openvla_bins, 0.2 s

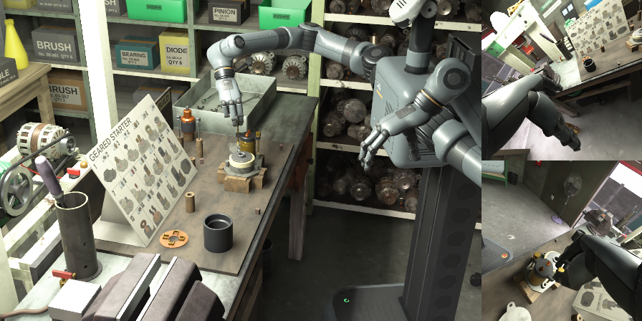R -9 -128 1956, 15 87 46, 9 46 -89, 7, tips 17 34 123, 24 57 124, 6 57 124, -14 43 57. L 334 -7 1368, 1 87 49, 100 -5 7, 96, tips 17 13 122, 29 -106 123, 6 -107 125, -18 -107 121. Base. Camera 1848, -1 -87 -49

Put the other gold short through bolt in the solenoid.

129 135 131 128 127 130 0 128 128 128 128 128 128 128 128 128 128 128 128 128 128 128 128 128 128 255 128 128 128 128 128 128 128 128 128 128 128 128 128 128 128
